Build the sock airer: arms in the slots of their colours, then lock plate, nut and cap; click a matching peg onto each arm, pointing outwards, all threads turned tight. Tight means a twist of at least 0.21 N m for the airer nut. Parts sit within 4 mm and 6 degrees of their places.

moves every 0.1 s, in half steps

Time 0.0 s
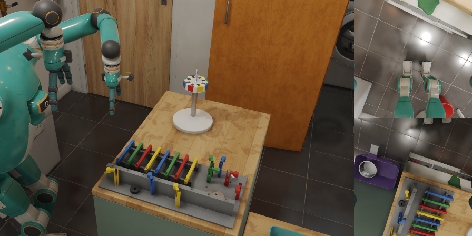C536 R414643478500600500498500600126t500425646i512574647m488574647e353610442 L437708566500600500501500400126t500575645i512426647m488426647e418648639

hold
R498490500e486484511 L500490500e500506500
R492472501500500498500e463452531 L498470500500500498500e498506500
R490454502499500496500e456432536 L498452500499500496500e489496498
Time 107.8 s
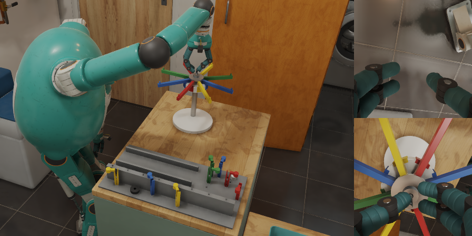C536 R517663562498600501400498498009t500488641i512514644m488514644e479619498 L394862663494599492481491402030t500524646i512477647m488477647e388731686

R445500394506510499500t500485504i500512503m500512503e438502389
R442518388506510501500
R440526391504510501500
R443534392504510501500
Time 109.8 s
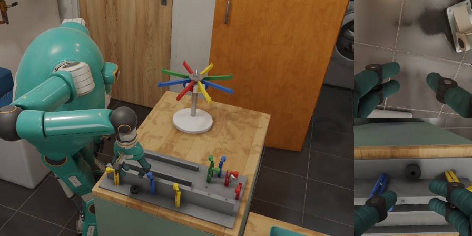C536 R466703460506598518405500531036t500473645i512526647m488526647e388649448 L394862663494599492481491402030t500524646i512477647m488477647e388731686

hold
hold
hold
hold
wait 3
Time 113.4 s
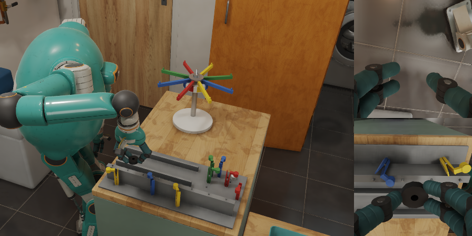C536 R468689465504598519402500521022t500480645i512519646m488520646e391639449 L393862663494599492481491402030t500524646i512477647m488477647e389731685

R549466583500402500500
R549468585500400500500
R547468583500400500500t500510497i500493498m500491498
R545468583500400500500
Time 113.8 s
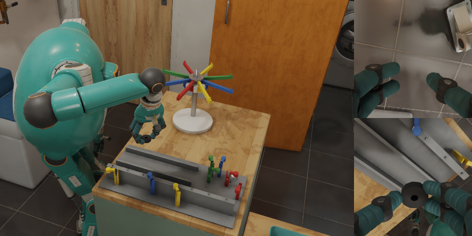C536 R478682483490598516413500450022t500480645i512519646m488519646e414636446 L394862663494599492481491402030t500524646i512477647m488477647e389731685

R545468585502400500500m500491497
R545470585502402500500t500511496
R545470583500402500500
R545470583500400500500t500512496e614480547
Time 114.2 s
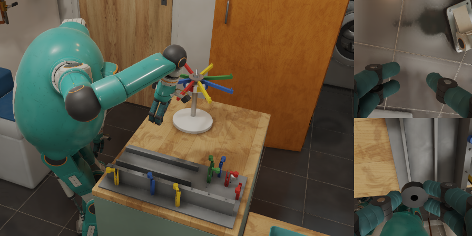C536 R487676501482598505470499405023t500479645i512519646m488519646e440633452 L394862663494599492481491402030t500524646i512477647m488477647e389731685

R545470585500400500500t500513495i500491497m500489496e605474557
R543468586500402500500t500515495i500490497m500488496
R543470584502402500500t500516494m500487496
R543472584502400500500i500489496e580480573
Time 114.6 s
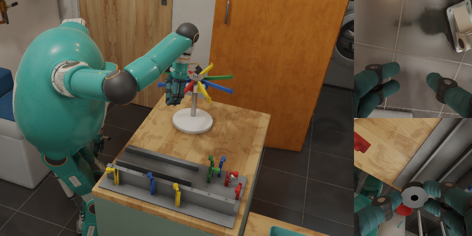C536 R496669520483598491542499409022t500480645i512519646m488519646e461628466 L394862663494599492481491402030t500524646i512477647m488477647e389731685

R541474584502400500500e560462577
R541474586502400498500e542446580
R541472584502400498500e533446582
R543474582500400500500e528456578
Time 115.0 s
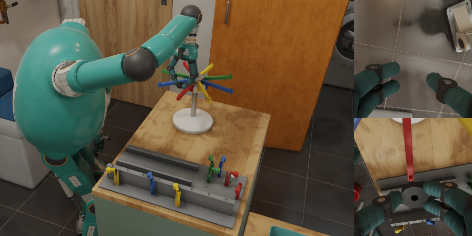C536 R504663538493598482592500461022t500480645i512519646m488520647e472619484 L394862663494599492481491402030t500524646i512477647m488477647e389731686

R543474582502400500500e521462575
R543478582502400498500e523476571
R541478582502400498500e525494563
R540486578502404500500e526504556
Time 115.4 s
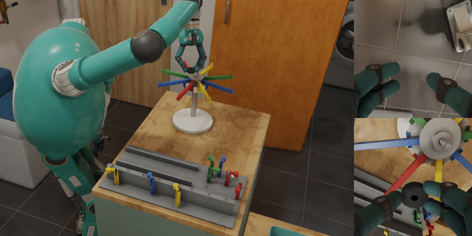C536 R513658556507598482594500533022t500480645i512519646m488520647e477613500 L394862663494599492481491402030t500524646i512477647m488477647e389731685

R536492567502416500500
R530502554500432498500
R518512531500458498500t500513495i500491497m500489496
R506518513502482500500t500510496i500493498m500491497
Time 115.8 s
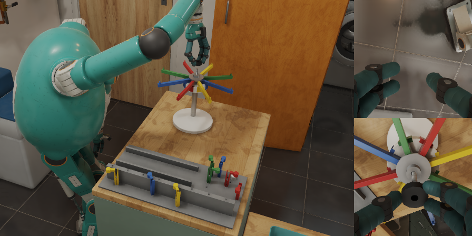C536 R520658568515598487567500574022t500480645i512519646m488520647e481615508 L394862663494599492481491402030t500524646i512477647m488477647e389731686

R500514502
hold
hold
hold
R500502500500500498500
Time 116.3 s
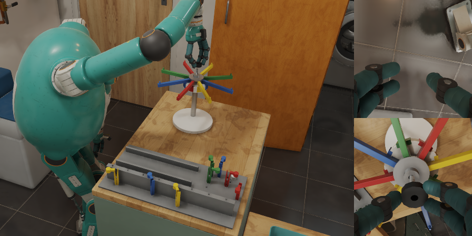C536 R520660568515598488566499575023t500479645i512519646m488520647e481616507 L394862663494599492481491402030t500524646i512477647m488477647e389731686

R498506498
R498510498
R498510498
R500510498
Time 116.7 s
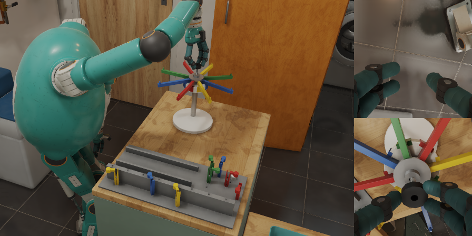C536 R519662568515598488566499575023t500479645i512519646m488520647e481617506 L394862663494599492481491402030t500524646i512477647m488477647e389731686

R500510500
R500512500
R500510500
R500510500
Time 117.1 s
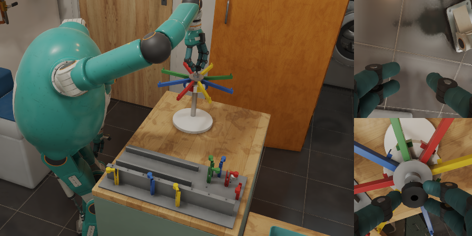C536 R519664568515598488566499575023t500479645i512519646m488520647e482618506 L394862663494599492481491402030t500524646i512477647m488477647e389731686

R500510500
R500510500
R500508500
R500508500
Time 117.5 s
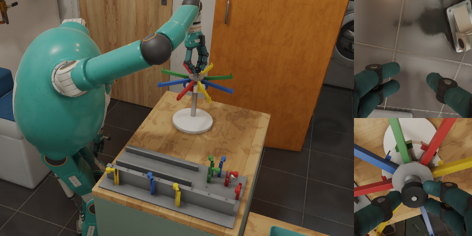C536 R519666568515598488566499575023t500479645i512519646m488520647e482618505 L394862663494599492481491402030t500524646i512477647m488477647e389731686

R500510500
R500508500
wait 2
Rt500505498i500497499m500495498
Rt500501500i500499500m500499500
Rt500499500i500502500m500502500
Rt500497500i500503500m500503500
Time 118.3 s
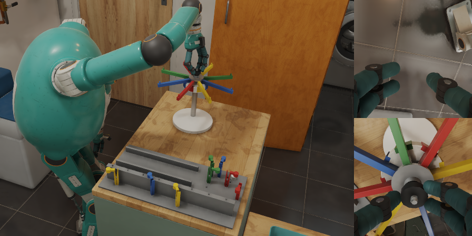C536 R519667568515598488566499575025t500478645i512520646m488520647e482619505 L394862663494599492481491402030t500524646i512477647m488477647e389731686

Rt500497500i500504500m500504500
hold
hold
Rt500499500i500502500
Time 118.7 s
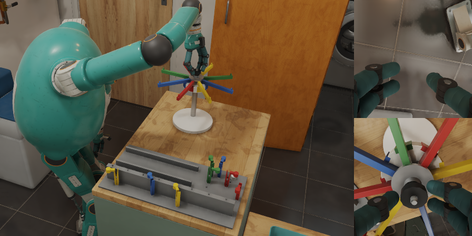C536 R519667568515598488566499575031t500475645i512524646m488524647e482619505 L394862663494599492481491402030t500524646i512477647m488477647e389731686

R502500500503500504500t500499500m500501500
R504500497510500510500
R503500495515500518500t500499500
R503500495516500520500
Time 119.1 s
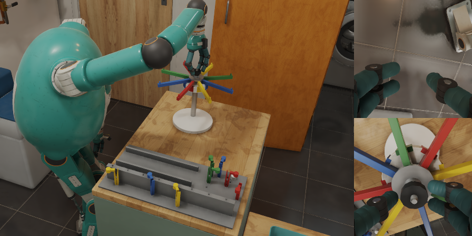C536 R520667567506600496566499575033t500474645i512525646m488525647e483621504 L394862663494599492481491402030t500524646i512477647m488477647e389731686

R504500497513500514500
R502500500505500507500
hold
hold
